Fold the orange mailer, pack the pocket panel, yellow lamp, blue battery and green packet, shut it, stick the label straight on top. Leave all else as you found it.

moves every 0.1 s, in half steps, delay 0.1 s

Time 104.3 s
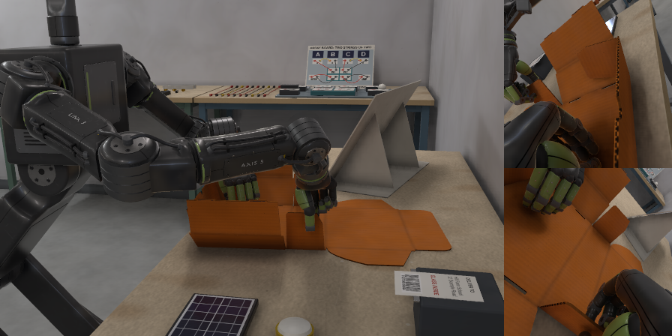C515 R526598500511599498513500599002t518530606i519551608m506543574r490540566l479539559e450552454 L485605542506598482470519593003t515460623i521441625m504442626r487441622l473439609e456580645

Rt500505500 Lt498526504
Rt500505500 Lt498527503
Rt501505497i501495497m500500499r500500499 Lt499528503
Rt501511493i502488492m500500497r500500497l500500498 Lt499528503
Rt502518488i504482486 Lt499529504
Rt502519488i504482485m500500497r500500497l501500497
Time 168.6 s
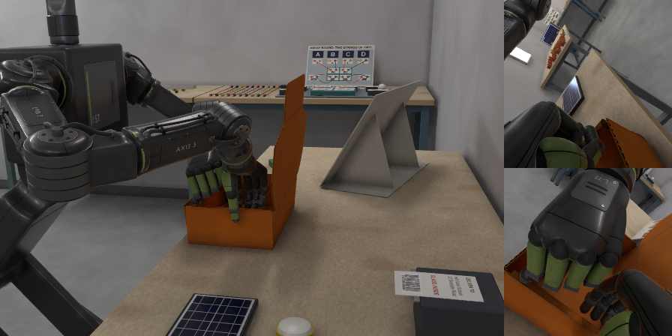C515 R490588507500600500523500597034t515522624i522571625m504571625r488570621l473570609e430545434 L474591515524594477527517595000t535435599i520458563m506459564r490463559l478463555e471574619

R500478500 Lt502520516
hold
hold
hold
Rt515507501i500511501m500505502r500501500
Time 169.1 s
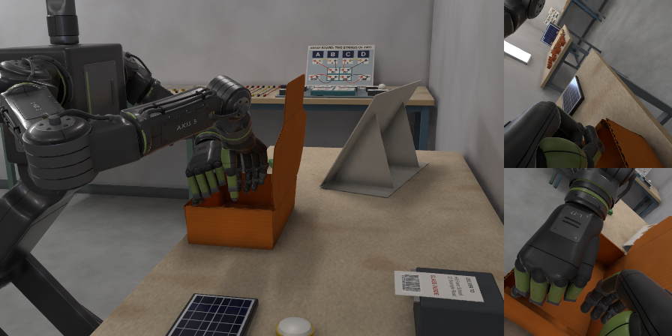C515 R490580507500600500523500597034t515522624i521571625m504571625r488572622l473573609e431542434 L474591515524594477527517595000t534435599i520458563m506459564r490463559l478463555e471574619

Rt539525493i502533497m500526504r499512502l498505500
Rt550545478i504553486m500550499r498530501l494518497
Rt536558462i505555474m501562485r496559485l490534489 Lt502520517
Rt502560456i503535478m501548479r496556476l491536483
Rt492550461i502516486m501526483r498533482l494526483 Lr500499501
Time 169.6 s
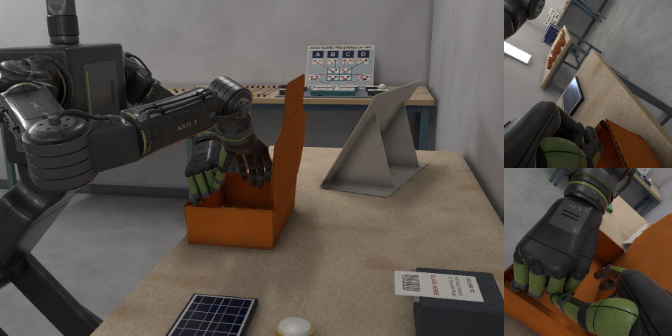C515 R491581505501600499523501597059t568558610i526632608m504631620r484620617l465600603e431542434 L473591515525594476527517595000t533435601i520458563m506459564r490464556l478463555e471574619

R497494507500500500500t484542468i501507493m500511491r499510492l498513489 L500500500502500502500t503519514r500498503
Rt482535472m500508492r499506494l498507493 L498498502500500500500l501499500
Rt474530478m500506494l499504496 Lt501502502r500497507
Rt477526481l499503497 Lt499488492r500497508
R498482523t474526480 Lt499486490r500496509
